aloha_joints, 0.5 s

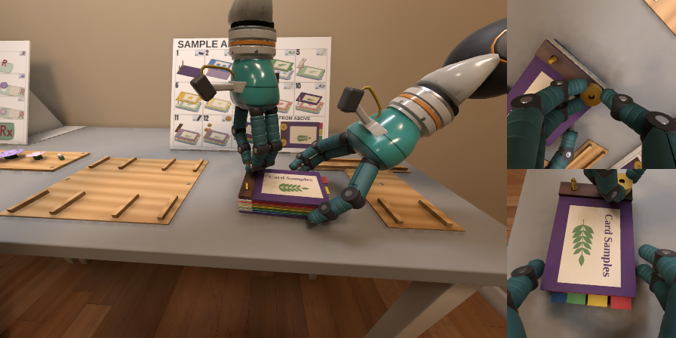R joints 65 72 -69 117 -80 37 -130, 417 -104 26, 11 67 -73, 99 -8 7, 100, tips 0 -59 146, 12 57 147, -12 57 147. L joints 93 29 -73 86 86 -89 -76, 461 -16 55, -1 1 -100, 88 48 0, 14, tips 0 18 145, 12 -13 146, -12 -14 146. Torso joints 472. Base. Head -3 30. Camera 198 -5 189, 87 -4 -50, -5 -100 0
[1.622, 0.499, -1.266, 1.498, 1.493, -1.559, -1.318, 0.11, 0.000, 0.018, 0.145, 0.012, -0.013, 0.146, -0.012, -0.014, 0.146, 1.129, 1.249, -1.201, 2.034, -1.401, 0.654, -2.273, 0.79, 0.000, -0.059, 0.146, 0.012, 0.057, 0.147, -0.012, 0.057, 0.147, 0.472, 0.000, 0.000, 0.000, -0.052, 0.522]

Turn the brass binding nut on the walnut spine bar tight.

[1.634, 0.514, -1.288, 1.509, 1.509, -1.536, -2.425, 0.00, 0.000, 0.007, 0.141, 0.012, -0.007, 0.144, -0.012, -0.004, 0.143, 1.130, 1.248, -1.201, 2.034, -1.402, 0.654, -2.272, 0.79, 0.000, -0.060, 0.145, 0.012, 0.058, 0.147, -0.012, 0.059, 0.147, 0.472, 0.000, 0.000, 0.000, -0.052, 0.522]
